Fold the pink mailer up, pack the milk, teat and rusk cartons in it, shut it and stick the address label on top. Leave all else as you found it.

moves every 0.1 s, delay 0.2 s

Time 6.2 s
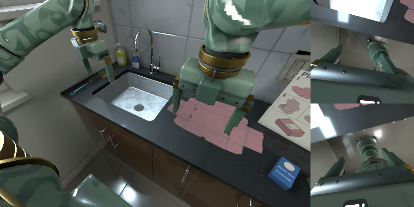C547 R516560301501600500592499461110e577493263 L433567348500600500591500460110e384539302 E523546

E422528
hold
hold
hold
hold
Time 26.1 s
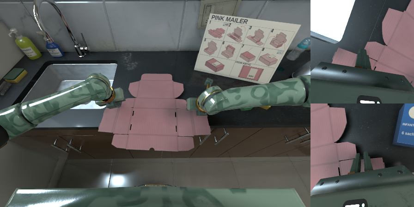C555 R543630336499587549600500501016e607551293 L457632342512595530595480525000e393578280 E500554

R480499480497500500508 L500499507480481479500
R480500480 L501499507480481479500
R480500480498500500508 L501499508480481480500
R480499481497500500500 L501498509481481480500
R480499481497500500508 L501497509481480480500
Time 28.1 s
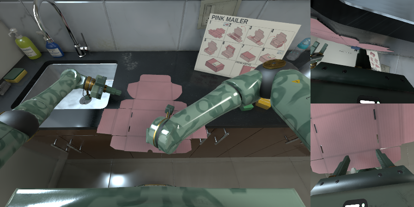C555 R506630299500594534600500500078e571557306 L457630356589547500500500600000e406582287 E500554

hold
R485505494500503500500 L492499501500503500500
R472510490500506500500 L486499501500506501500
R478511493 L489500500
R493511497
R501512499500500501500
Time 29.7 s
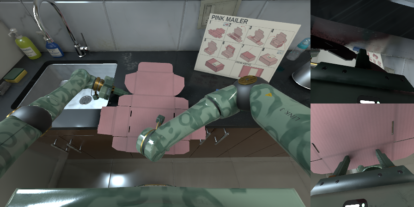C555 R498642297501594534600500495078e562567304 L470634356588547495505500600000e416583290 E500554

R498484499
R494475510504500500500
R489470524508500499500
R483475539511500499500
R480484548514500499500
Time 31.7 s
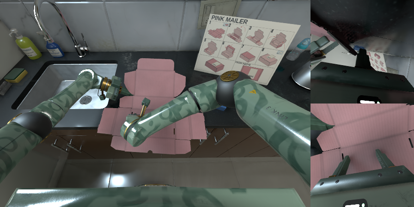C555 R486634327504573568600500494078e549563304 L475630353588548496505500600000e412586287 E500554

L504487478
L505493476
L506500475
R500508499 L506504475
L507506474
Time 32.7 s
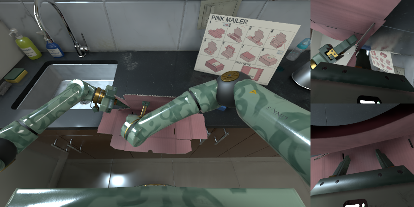C555 R486634327503573568600501494077e549564304 L475625333588547498503498600000e394589269 E500554

L503504495
hold
hold
R500506501
R500507501 L503504494499501500500
L505504489499498500500
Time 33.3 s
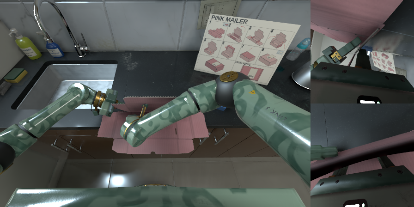C555 R486635326504574567600500494078e549564304 L475627329588547497504499600000e393590268 E500554

L507503487499496500500
L506498498
L505496514498501500500
L502499525
L497506530
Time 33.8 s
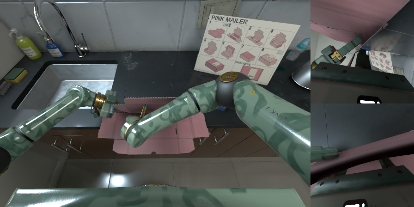C555 R486635327504573568600500495078e549564305 L476625331588547501500499600000e393590268 E500554

L493512530
L489514527501500500500
L472508516506500501500
L454500504511500502500
R500506506 L444496499514500502500
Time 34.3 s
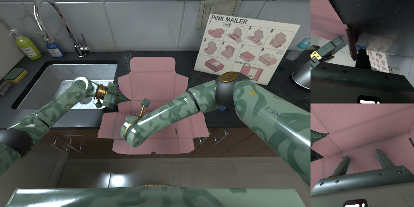C555 R486635326504574567600500495078e548564304 L470630344588547501501496600000e400589276 E500554

R500505510 L447497498514501501500
R501504514 L467499500509501501500
R502504513 L489500501
R503504508
hold
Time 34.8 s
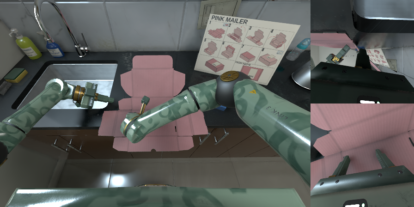C555 R486635330504574567600500494078e549563305 L450628343587548509502478597000e391587268 E500554

hold
R503496497492496501500 L500500480510500501500
R505490492483492501500 L500499459521501502500
R504491486477494501500 L500496444527502503500
R503496482472497500500 L501495440530502503500
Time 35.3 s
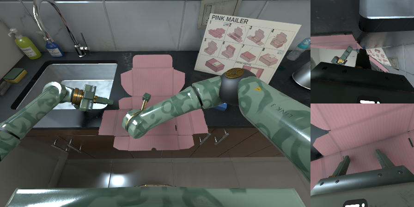C555 R487633329500582558600500500078e554560305 L450628334586548516503464593000e385587256 E500554

R502500482470499500500 L501496440530502503500e485496425
R502503484472500500500 L502496440530502503500e496497424
R502508489482500500500 L503496439531502503500e509500420
R501512494492500500500 L503499439531502502500e526506417
R501512497 L505510443532502503500
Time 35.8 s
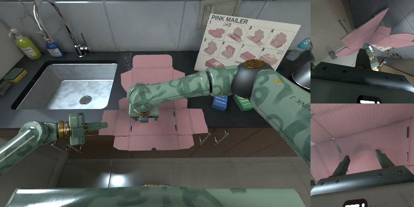C555 R488634321499599516600500502078e559558306 L450626303584538538508420560000e379586217 E500554

R501510499 L509522450533502504500
L515535462527502503500
L520544476520502502500
L527539494511502501500
L535528507
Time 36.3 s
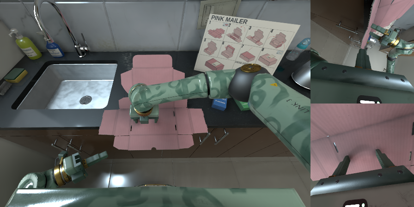C555 R488636321500599514600500502078e558560307 L454636282584520551514402515000e402593190 E500554

L538515515
L539503517
L536494516
L530488513499500501500e511507507
L518481508498502503500e497501504
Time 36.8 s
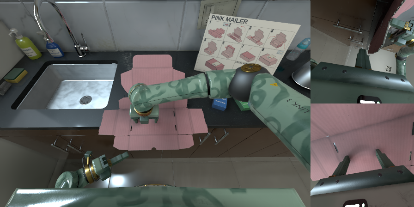C555 R488636321500599513600500502078e558560306 L475645287585517551515401509000e418605195 E500554

L506474503497505505500e480496505
L500472503497508506500
L500473506496510508500
L500475511496510508500
L499478517497509508500
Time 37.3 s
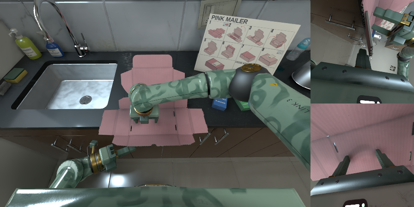C555 R488636321500599513600500502078e558560306 L480633290587528540526404512000e408604202 E500554

L499483522497509508500
L499487526498509508500
L499492528498508506500e492502545
L499497529499506505500e499503540
L499502526499503503500
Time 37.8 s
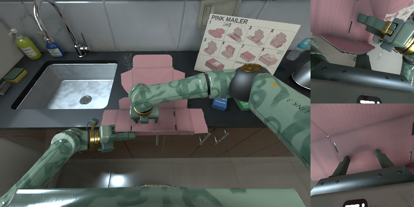C555 R488636321500599514600500502078e558560306 L480626301587543523542410511000e397604225 E500554

L499505522
L499503514
hold
hold
hold
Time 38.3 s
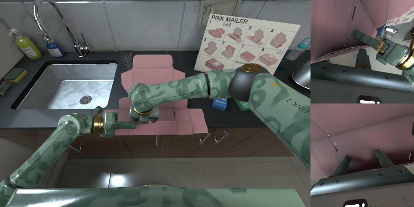C555 R488636321500599514600500502078e558560306 L480627309587546520545411511000e398605235 E500554

L499503507
L500504511
L500503509501500500500
hold
hold
hold
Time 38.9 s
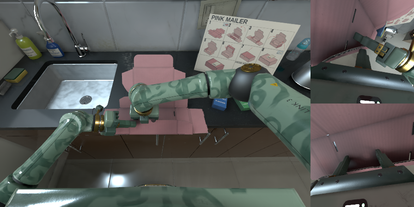C555 R488636321500599514600500501078e558560307 L480627311587546519545411510000e399605237 E500554

L500497493
R500506499 L500493480501499499500
L500496472501497496500e498499465
L500502471501494493500e506501455
L500508472502492492500
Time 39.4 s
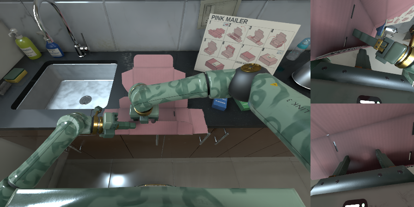C555 R488636321500599514600500501078e558560306 L480625305587545520544411510000e397604229 E500554

R503505499 L499511475502492494500
R514496501500500500500 L493510482503497505500
R528488502500501500500 L486507489504502516500
R540489503 L482505493504505523500e483490503
R543498501 L480506493504505525500
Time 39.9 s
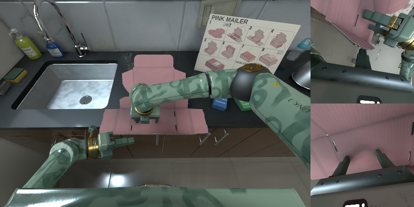C555 R491636321500599514600500501078e561559306 L479628294587539531538408510000e400603212 E500554

R531507499 L482507497505505526500
R514513499 L485508502505505526500
R505513500 L487509507504505526500
R503509500 L489509510504505525500e507510527
R502509500 L492507510504505522500e510511524
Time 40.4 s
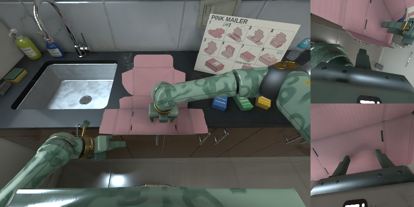C555 R507636322499599514600501501078e576558305 L469632291564571529575434498000e393599217 E500554

L493504510503504518500
L493497516502502511500
L495491522
L502487526
L510486527
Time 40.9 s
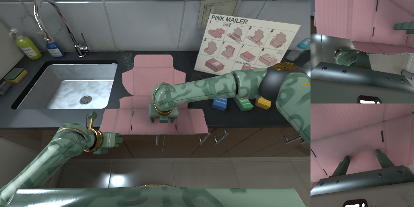C555 R507636322500599514600500501078e576559305 L464634299537588531593465488000e396603232 E500554

L520488523
L527492516
L531497505
L531502496
L526505490
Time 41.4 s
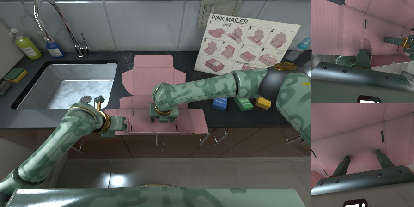C555 R507636322500599514600500501078e576558305 L471629309537588530593465488000e403606245 E500554

L516504488499500499500e513507492
L495489495498500498500
L475472504497501496500
L463465507493503492500
L460467509488504487500
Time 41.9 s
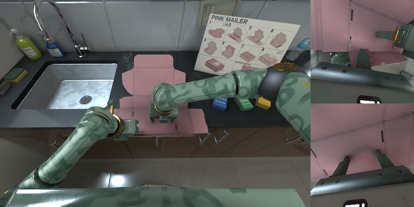C555 R507636322500599514600500501078e576558305 L478626306539588529592463489000e406607247 E500554

L463480525489503486500e472478510
L468496543492502488500e492489515
L472505552493501489500e503494524
L474507554493501490500e508493531
L479510555490501490500e514490541
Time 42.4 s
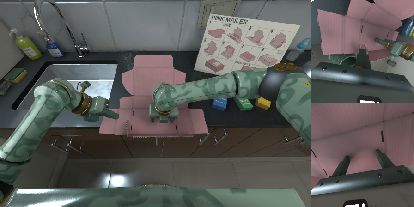C555 R507637322500599514600500501078e576559305 L461616317556582514583445491000e395599253 E500554

L485513554487500491500e521486549
L493516549486499492500
L498517542488499494500
L506520531490499496500
L520526515495499498500
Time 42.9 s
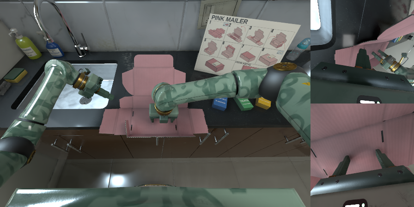C555 R507636322500599514600500501078e576558305 L451623346571570495570429505000e407590280 E500554

L527526499500499502500
L519512485503500507500
L510496478505500510500
L508488475507500512500
L511487475507501512500
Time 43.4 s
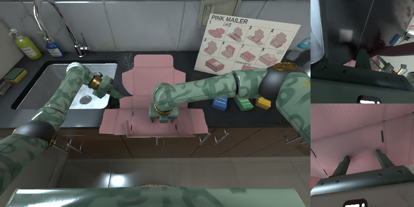C555 R507636322500599514600500501078e576558305 L460632348569572492572431508000e411593279 E500554

L516487477505501510500e492506486
L522489481504501508500e500505493
L528491487e507504500
L532495494500500501500e514503505
L532502503e521503509
